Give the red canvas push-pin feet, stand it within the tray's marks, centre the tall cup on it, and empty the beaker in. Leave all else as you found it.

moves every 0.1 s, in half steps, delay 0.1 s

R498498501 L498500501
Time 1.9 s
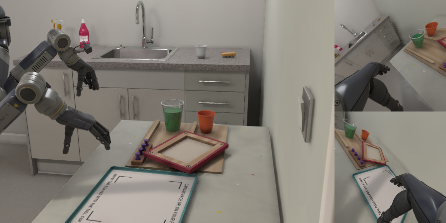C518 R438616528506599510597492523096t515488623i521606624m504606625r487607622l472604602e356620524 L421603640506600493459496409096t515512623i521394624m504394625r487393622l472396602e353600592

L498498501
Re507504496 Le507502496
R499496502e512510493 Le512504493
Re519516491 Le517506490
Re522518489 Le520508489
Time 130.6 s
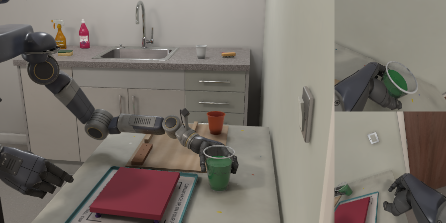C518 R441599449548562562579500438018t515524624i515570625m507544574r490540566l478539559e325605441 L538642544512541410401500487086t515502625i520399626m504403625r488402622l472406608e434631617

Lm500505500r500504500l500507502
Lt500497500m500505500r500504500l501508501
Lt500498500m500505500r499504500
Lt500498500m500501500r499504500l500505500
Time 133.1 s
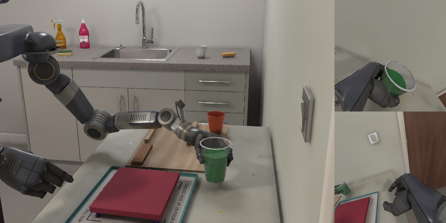C518 R441599449548562562579500438018t515524624i515570625m507544574r490540566l478539559e325605441 L532633542510541409401500489071t514493625i520403627m503409625r487410622l472408608e432632619

L446468485500506500500
L440472484500508500500e478510506
L436474483500510500500
L432478482500510500500
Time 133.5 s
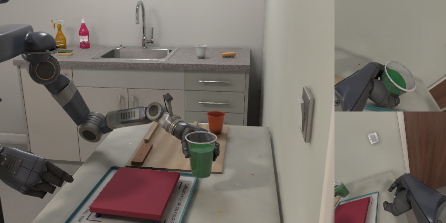C518 R441599449548562562579500438018t515524624i515570625m507544574r490540566l478539559e325605441 L521628539506541409400500494071t514493625i520403627m503409625r487410622l472408608e427634620

L430482481500510500500
L427486480498512499500
L423488479498512499500
L421490477500512500500t503485499r500502500
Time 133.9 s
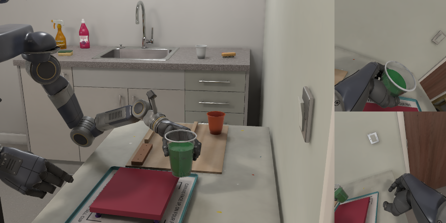C518 R441599449548562562579500438018t515524624i515570625m507544574r490540566l478539559e325605441 L505625534499540409400500501071t514493625i520403627m503409625r487410622l472408608e420638619

L423492477500510500500e461516490
L425494480500510500500
L430498481500510500500
L436502483500508500500
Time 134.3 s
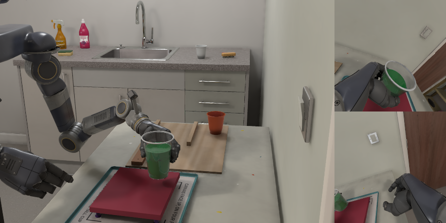C518 R440599449548562562579500438018t515524624i515570625m507544574r490540566l478539559e325605441 L487624529491541409400500510071t515493625i520403627m503409625r487411622l472408608e407644614

L448506486500506500500r499500500
L457508490
L469508494500504500500
L480506497r501501500
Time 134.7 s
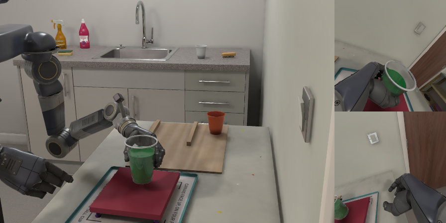C518 R440599449548562562579500438018t515524624i515570625m507544574r490540566l478539559e325605441 L477625526489541409401500512071t515493625i520403627m503409625r486411622l472408608e399646609

L488504499
L492502500
L495500503
hold
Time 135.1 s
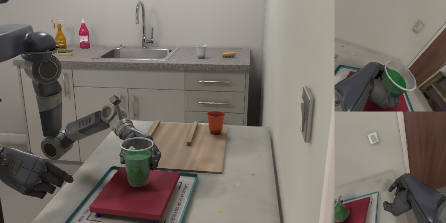C518 R440599449548562562579500438018t515524624i515570625m507544574r490540566l478539559e325605441 L475627525488541410401500513071t515493625i520403627m503409625r487411622l472408608e395646606

hold
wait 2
L499502502
L499506504
L501510504
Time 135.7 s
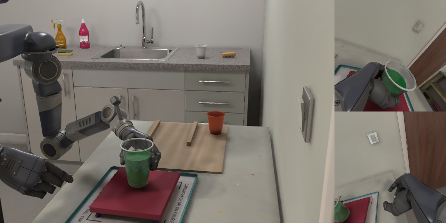C518 R440599449548562562579500438018t515524624i515570625m507544574r490540566l478539559e325605441 L475628525488541410401500513071t515493625i520403627m503409625r487411622l472408608e394646606

L501514504
L499512504
L499510504
L499506504
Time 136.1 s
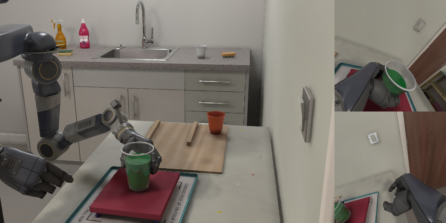C518 R440599449548562562579500438018t515524624i515570625m507544574r490540566l478539559e325605441 L476631526488541410401500513071t515493625i520403627m503409625r487411622l472408608e392646604

L499502504
hold
L498498501
hold
Lt503485500i501504501r499501500
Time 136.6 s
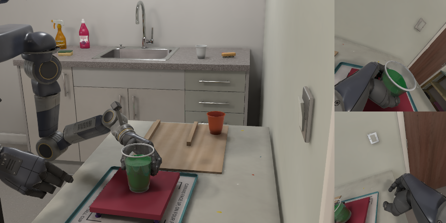C518 R440599449548562562579500438018t515524624i515570625m507544574r490540566l478539559e325605441 L476632526488541410401500513071t515493625i520403627m503409625r487411622l472408608e391646604

L499498502t502489500i501503501m501506500
Lt501496500i500501500m500502500r500501500
Lt500501500i499500500m500499500r501499500l500499500
L497498503t500502500i500499500m500498500r501497500l500498499
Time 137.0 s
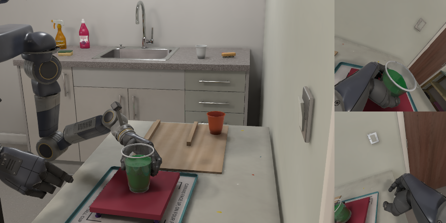C518 R440599449548562562579500438018t515524624i515570625m507544574r490540566l478539559e325605441 L476632525488541410401500513073t515494625i520402626m504409626r487411622l472408608e391646604

Lt500502500i500497499m500496500r500496500l500497499
Lt500503500m500496500r500495500l500495498
Lt501513500i501497499m500492500r500490500l500493497
Lt501514499i501494498l500493497
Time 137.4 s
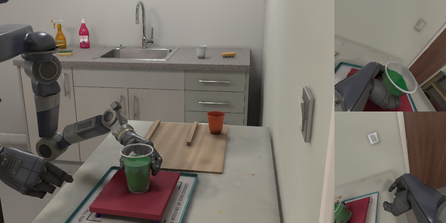C518 R440599449548562562579500438018t515524624i515570625m507544574r490540566l478539559e325605441 L476631526488541410401500513083t515500625i520401626m503403626r487404622l473404607e391646604

Lt501510499i502492497
Lt500501500i501493498
Li500495499
Li500497499
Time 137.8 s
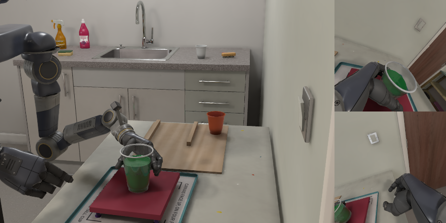C518 R440599449549562562579500438018t515524624i515570625m507544574r490540566l478539559e325605441 L475632526488541410401500513096t515509624i521396625m503399626r487399622l473400605e391646604

Li500501500
L500498508i500503501
L500496515i500504501
L503496528i500503501
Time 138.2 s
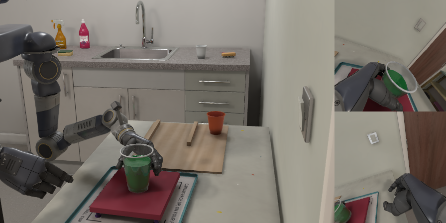C518 R440599449549562562579500438018t515524624i515570625m507544574r490540566l478539559e325605441 L476631526488541410401500513095t515508624i521396625m503399626r487399622l473400605e391646604

L504494540
L504488553
L506484562
L508476570
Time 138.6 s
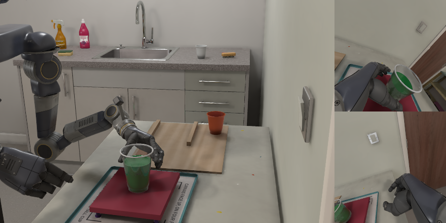C518 R440599449549562562579500438018t515524624i515570625m507544574r490540566l478539559e325605441 L477629537488541409401500513094t515508624i521399625m503399626r487399622l473400605e390646603

L511470575
L514468580500498500500
L514470585500494500500e520496532
L520480588500490500500
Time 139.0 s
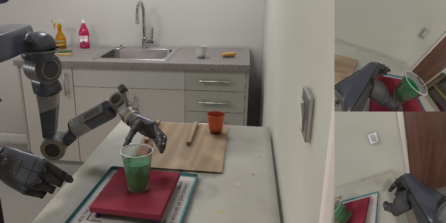C518 R440599449548562562579500438018t515524624i515570625m507544574r490540566l478539559e325605441 L480623552489541409401500512094t515508624i521399625m503399626r487398622l473400605e393646606

L526490590502488501500
L527498590502486501500
L531506591502482501500
L531508591502480501500
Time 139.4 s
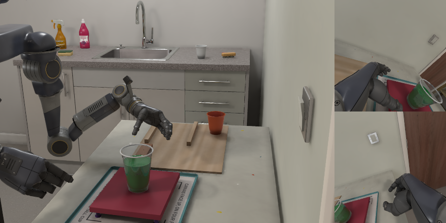C518 R440599449548562562579500438018t515524624i515570625m507544574r490540566l478539559e325605441 L487622575500542409400499499094t515508624i521399625m503399626r487398622l473400605e396645613

L531508591502482501500
L531506591502482501500
L532506589502480501500e508492531
L532508589502480501500
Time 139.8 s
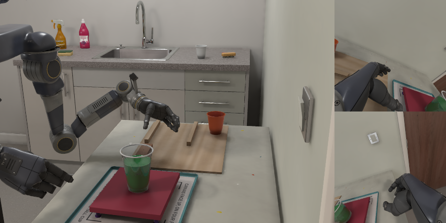C518 R440599449548562562579500438018t515524624i515570625m507544574r490540566l478539559e325605441 L495624595513543411401499485094t515508624i521399625m503399626r487398622l473400605e399644618

L530508589502482501500
L532506589502482501500
L532506589502480501500
L532506589502480501500
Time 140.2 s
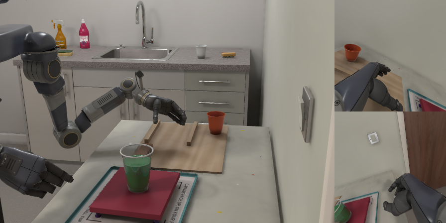C518 R440599449548562562579500438018t515524624i515570625m507544574r490540566l478539559e325605441 L503626615525545414404499471094t515508624i521399625m503399626r487398622l473400605e402641625

L532506589502482501500e512484534
L530508589502482501500e511482536
L530506589502480501500e514482533
L532506589502480501500e517482529
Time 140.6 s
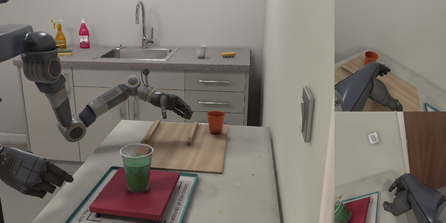C518 R440599449548562562579500438018t515524624i515570625m507544574r490540566l478539559e325605441 L509627632535546418408498460094t515508624i521399625m503399626r487398622l473400605e404638631

L532506589502480501500e519480530
L530506587502480501500e519478530
L530506587502482499500
L532506587502482499500
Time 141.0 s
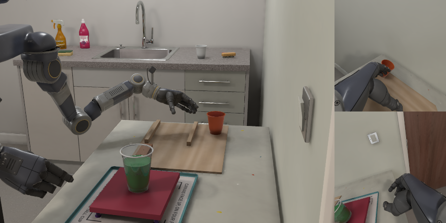C518 R441599449548562562579500438018t515524624i515570625m507544574r490540566l478539559e325605441 L517629652547547425415499447094t515508624i521399625m503399626r487398622l473400605e408634638

L532508587504480501500
L530508583504480501500
L529510570502482501500
L528516549502486501500
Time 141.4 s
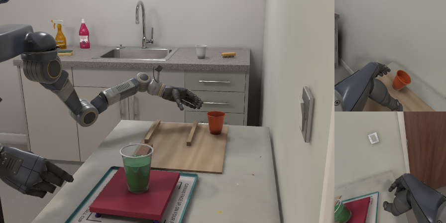C518 R441599449548562562579500438018t515524624i515570625m507544574r490540566l478539559e325605441 L526631673557548434424500434094t515508624i521399625m503399626r487398622l473400605e416626645

L528520526502490501500
L523522506
L517522490
L509516490
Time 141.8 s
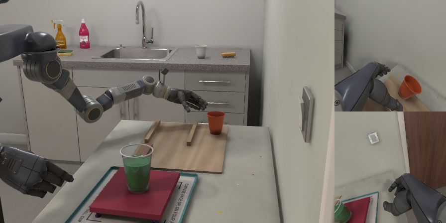C518 R441599449548562562579500438018t515524624i515570625m507544574r490540566l478539559e325605441 L531636676560549436427500431094t515508624i521399625m503399626r487398622l473400605e420624645

L504506493
hold
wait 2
L498500499
hold
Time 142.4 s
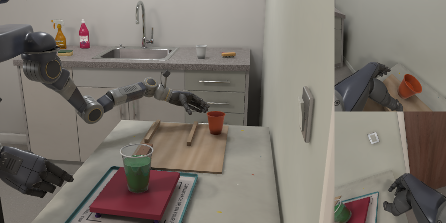C518 R441599449548562562579500438018t515524624i515570625m507544574r490540566l478539559e325605441 L532637675560549437427500431094t515508624i521399625m503399626r487398622l473400605e420625644

hold
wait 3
L496496499
hold
L498498499
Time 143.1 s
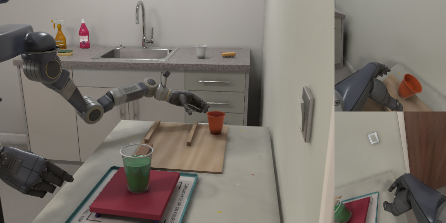C518 R441599449548562562579500438018t515524624i515570625m507544574r490540566l478539559e325605441 L532637675560549437427500431094t515508624i521399625m503399626r487398622l473400605e420625644

hold
hold
L504502493
L512508485e502500499
L524516473
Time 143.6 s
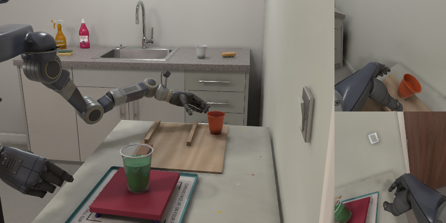C518 R441599449548562562579500438018t515524624i515570625m507544574r490540566l478539559e325605441 L533638674560549437427500431094t515508624i521399625m503399626r487398622l473400605e420625644

L534520466
L538520460
L536516460
L533510463
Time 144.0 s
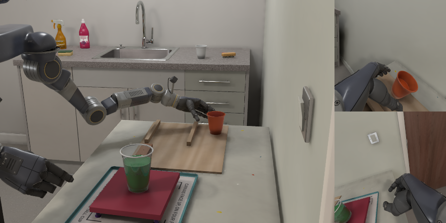C518 R441599449548562562579500438018t515524624i515570625m507544574r490540566l478539559e325605441 L542643665560549437427500431094t515508624i521399625m503399626r487398622l473400605e424625641

L530506467
L524502473
L518502478
L512500485
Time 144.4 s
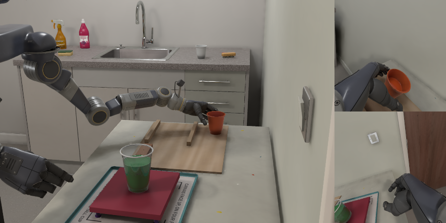C518 R441599449548562562579500438018t515524624i515570625m507544574r490540566l478539559e325605441 L548644659560549437427500431094t515508624i521399625m503399626r487398622l473400605e428624638

L506498491
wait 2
L498498499
hold
Lt500495500i500504500m501503500r500504500l500503502
Li500505500m501504500l500504502
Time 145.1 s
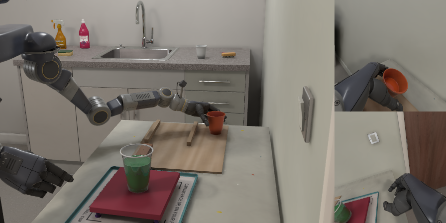C518 R441599449548562562579500438018t515524624i515570625m507544574r490540566l478539559e325605441 L549644657560549437427500431094t515508624i521399626m503399626r487399622l473400605e429624638

Lt500495500i500504500m500504500r500504500
Lt500495500i500504500m500504500r500504500l500503501
Lt500495500i500504500m500504500r500505500l500504502
Lt500495500i500504500m500504500l500503501
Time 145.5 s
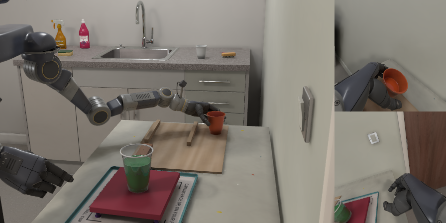C518 R441599449548562562579500438018t515524624i515570625m507544574r490540566l478539559e325605441 L549644657560549437427500431081t515501624i521405626m504404626r487404622l473405607e429624638

Lt500495500i500504500m500505500r500505500l500507502
Lt500495500i500504500m500505500r500505500l500509502
Lt500495500i500504500m500505500r500505500l500508501
Lt500496500i500504500m500505500r500505500l500506500
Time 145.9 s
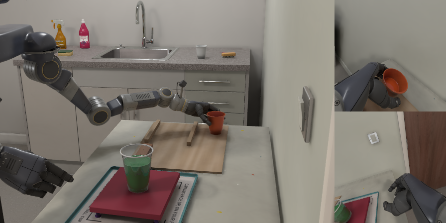C518 R441599449548562562579500438018t515524624i515570625m507544574r490540566l478539559e325605441 L549644657560549437427500431069t515494624i521410626m504410626r488410622l472414609e429624638

Lt500496500i500504500m500505500r500505500l500504500
Lt500496500i500504500m500505500r500505500l500504500
Lt500496500i500504500m500505500r500505500l500505500
Lt500501500i500499500m500501500r500505500
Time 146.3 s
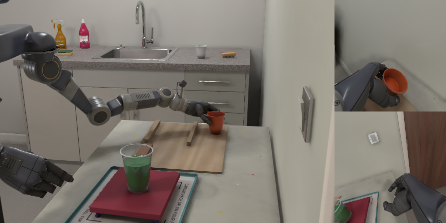C518 R441599449548562562579500438018t515524624i515570625m507544574r490540566l478539559e325605441 L549644657560549437427500431060t515491624i521415626m504416626r488417622l473421609e429624638

Lt500494500i500502500m500501500r500503500l500497500
Lt500486499i500505500m500502499r500501500
Lt501481498i500509500m500504499
L498496499m500505499r500503500
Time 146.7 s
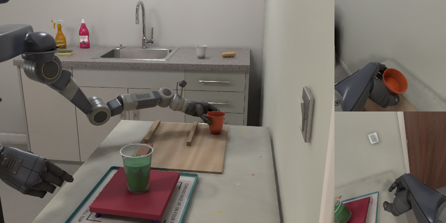C518 R441599449548562562579500438018t515524624i515570625m507544574r490540566l478539559e325605441 L549644657560549437427500431058t515488624i521415626m504416625r488419622l472418609e429624638

L498492499t501483498i500511499m500508499l500502500
L498484499i500511499
L498476499r500503499
L496468493500504500500t501483498r500503499
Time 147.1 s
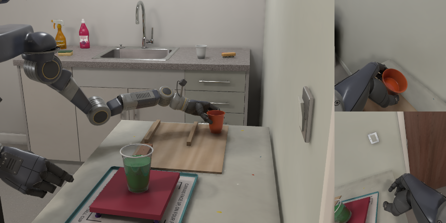C518 R441599449548562562579500438018t515524624i515570625m507544574r490540566l478539559e325605441 L549641657560549437427500431055t515487624i521417625m504418625r487421622l472420609e428624638

L492464483500508500500
L486464469500512500500e491498510
L481466454500518500500
L479470440500524500500
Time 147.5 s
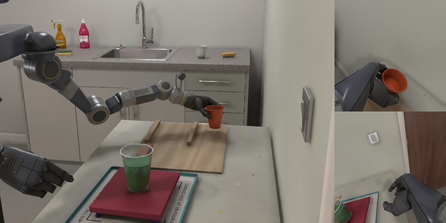C518 R441599449548562562579500438018t515524624i515570625m507544574r490540566l478539559e325605441 L546634650554549431421500438055t515488624i521417625m504418625r487422621l472420609e427624640

L475474431500528500500
L472476426500530500500
L473476424501532498500
L473476422501532498500
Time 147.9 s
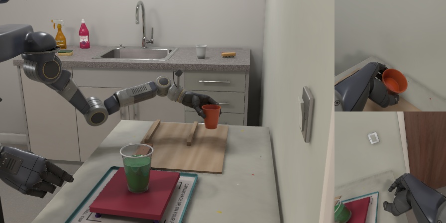C518 R441599449548562562579500438018t515524624i515570625m507544574r490540566l478539559e325605441 L541630636540550423411500454055t515488624i521417625m504418625r487422621l472420609e426625639

L473478424500532500500e504498501
L473478424498532499500e506496502
L473476424498530499500e509496498
L473476422500532500500
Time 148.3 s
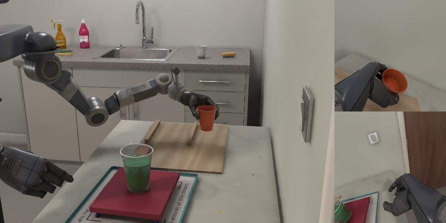C518 R441599449548562562579500438018t515524624i515570625m507544574r490540566l478539559e325605441 L534625617518549415402500480055t515488624i521417625m504418625r487422621l472420609e427625638

L473476422500532500500
L473478422500530500500
L473478422500530500500
L473478424500532500500
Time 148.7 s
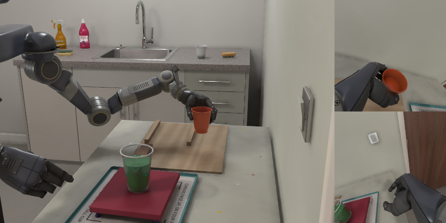C518 R441599449548562562579500438018t515524624i515570625m507544574r490540566l478539559e325605441 L528620599497549413400500503055t515488624i521417625m504418625r487422621l472420609e431624636

L473478422500532500500
L473478422500530500500e525484492
L473476422500530500500e527482491
L473476422500530500500e531484486
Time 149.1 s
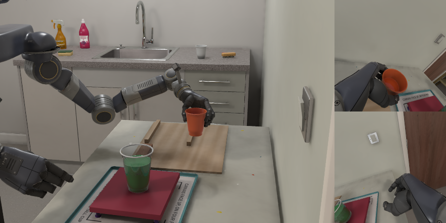C518 R441599449548562562579500438018t515524624i515570625m507544574r490540566l478539559e325605441 L521615582476550416404500527055t515488624i521417625m504418625r487422621l472420609e436621634

L473478422498530499500e532484480
L473478422500530500500e533480476
L474478420500530500500e536478473
L474478420500530500500e537478471
